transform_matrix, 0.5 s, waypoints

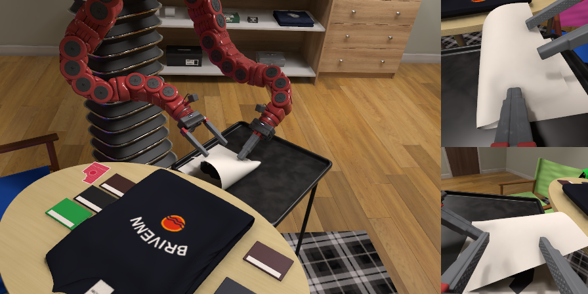R 478 -110 819, 92 -2 -40, -1 -100 1, 80. L 532 -31 769, -6 -83 -56, -100 7 0, 0. Camera 1097 -891 1535, -49 65 -58, 77 64 6
right matrix: 0.403 -0.013 0.915 0.478 0.002 -1.000 -0.015 -0.110 0.915 0.008 -0.403 0.819; gripper: 0.080
left matrix: -0.041 -0.997 -0.063 0.532 -0.560 0.075 -0.825 -0.031 0.828 0.002 -0.561 0.769; gripper: 0.000

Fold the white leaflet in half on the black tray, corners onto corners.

right matrix: 0.554 0.041 0.832 0.470 0.024 -0.999 0.033 -0.116 0.832 0.002 -0.554 0.758
left matrix: -0.040 -0.997 -0.063 0.532 -0.560 0.074 -0.825 -0.026 0.827 0.002 -0.562 0.770
